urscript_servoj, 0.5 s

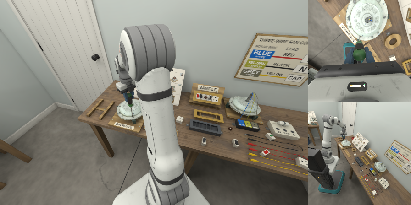R joints 11 16 105 0 58 -20, 537 -93 227, 1 0 -100, 14 -99 0, 31. Torso joints 466. Base. Head -35 43. Camera -8 103 706, 60 -42 -68, -57 -82 0
servoj([0.1964, 0.2859, 1.8356, 0.0073, 1.0129, -0.3452])
rq_move(183)
set_torso([0.466])
set_base([0.000, 0.000, 0.0000])
set_head([-0.6073, 0.7443])

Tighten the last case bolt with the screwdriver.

servoj([0.1927, 0.2829, 1.8395, 0.0038, 1.0148, -1.5527])
rq_move(205)
set_base([0.000, 0.000, -0.0001])
